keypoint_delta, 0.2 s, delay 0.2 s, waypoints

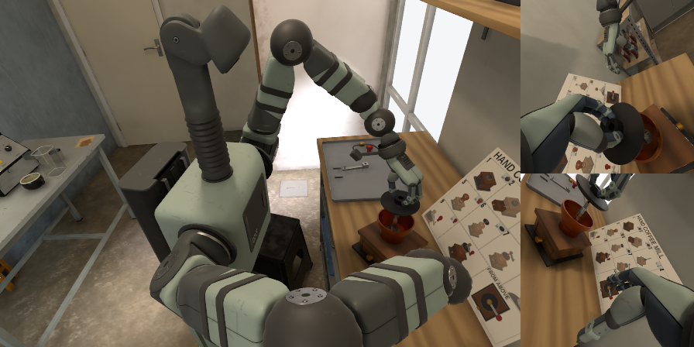R 299 606 325, 1 100 0, 77 -1 64, 81, tips 13 -10 103, 18 89 104, 3 90 105, -11 90 102. L 296 543 554, 0 100 1, -59 -1 81, 20, tips 13 -24 104, 20 -55 105, 5 -56 105, -9 -36 46. Base. Camera 780, -7 61 79, 99 12 0

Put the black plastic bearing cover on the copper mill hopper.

R500500500500500500500500499 L501511499507500490491500512t501488496i499506498m501506498r500500500 B500500500
